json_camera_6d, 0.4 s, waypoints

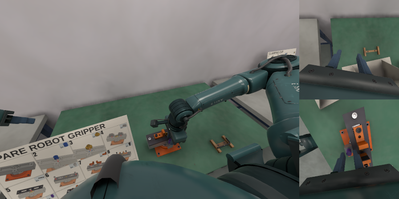R 101 188 472, 0 73 68, -24 -66 71, 25. L -488 83 384, 1 30 95, 100 0 -1, 48. Base. Head -17 43. Camera 1426, 0 -73 -68
{"right": {"position": [0.101, 0.188, 0.472], "rotation": [-0.971, 0.164, -0.174, -0.240, -0.664, 0.709], "gripper": 0.025}, "left": {"position": [-0.488, 0.083, 0.384], "rotation": [-0.001, -0.953, 0.302, 1.000, -0.004, -0.008], "gripper": 0.048}, "base": [0.000, 0.000, 0.000], "head": [-0.299, 0.749]}

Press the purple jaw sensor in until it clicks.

{"right": {"position": [0.101, 0.185, 0.470], "rotation": [-0.971, 0.165, -0.174, -0.240, -0.663, 0.709], "gripper": 0.025}, "left": {"position": [-0.488, 0.083, 0.384], "rotation": [-0.001, -0.953, 0.302, 1.000, -0.004, -0.008], "gripper": 0.048}, "base": [0.000, 0.000, 0.000], "head": [-0.298, 0.749]}
